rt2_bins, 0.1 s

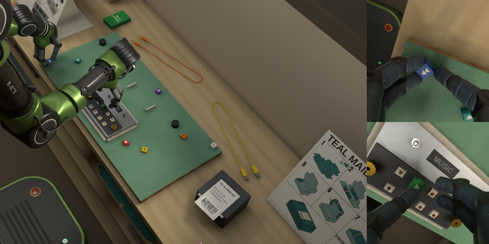R 425 -49 83, 4 -4 -100, 69 -72 6, 19, tips 0 -19 145, 12 17 147, -12 17 146. L 372 254 38, 0 0 -100, 95 30 0, 12, tips 0 15 145, 12 -13 147, -12 -14 147. Base. Camera -6 -851 1215, 42 42 -80, 80 -60 10

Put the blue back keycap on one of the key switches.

0 129 127 128 126 127 128 217 128 128 128 128 128 128 128 128 128 128 128 132 128 128 128 255 128 128 128 128 128 128 128 128 128 128 128 128
